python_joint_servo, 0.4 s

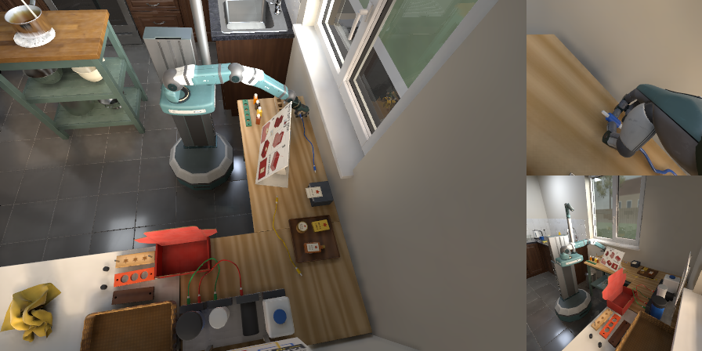R joints -88 74 49 20 -8, 72 769 766, 8 1 -100, -8 100 0, 1, tips 18 34 106, 19 57 107, 6 44 68. Torso joints 596. Base. Camera 1126 353 2037, -44 9 -89, 7 100 6
arm.servo_j([-1.542, 1.293, 0.853, 0.340, -0.140])
arm.gripper.move(0.001)
arm.move_thumb(0.018, 0.034, 0.106)
arm.move_index(0.019, 0.057, 0.107)
arm.move_middle(0.006, 0.044, 0.068)
torso.move(0.596)
base.move(0.000, 0.000, 0.000)

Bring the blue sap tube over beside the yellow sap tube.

arm.servo_j([-1.548, 1.079, 1.101, 0.282, 0.028])
arm.gripper.move(0.000)
arm.move_thumb(0.019, 0.044, 0.102)
arm.move_index(0.021, 0.047, 0.102)
arm.move_middle(0.006, 0.044, 0.064)
